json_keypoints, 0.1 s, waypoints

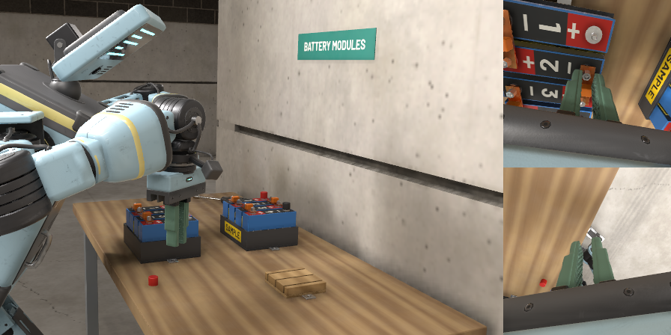R 368 -386 198, -1 0 -100, -57 -82 0, 13. L 370 198 135, 0 0 -100, 97 23 0, 14. Base. Camera 366 -1360 495, 13 98 -17, 99 -13 3
{"right": {"points": [368.8, -386.0, 318.0, 377.3, -372.3, 197.9, 358.3, -399.4, 198.0]}, "left": {"points": [370.1, 197.7, 254.5, 386.4, 201.4, 134.5, 353.2, 193.6, 134.6]}, "base": [0.0, 0.0, 0.000]}

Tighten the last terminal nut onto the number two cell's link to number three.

{"right": {"points": [369.2, -386.6, 318.2, 377.8, -372.0, 198.2, 358.7, -399.0, 198.1]}, "left": {"points": [369.7, 198.0, 254.4, 382.0, 209.4, 134.4, 357.2, 186.1, 134.4]}}
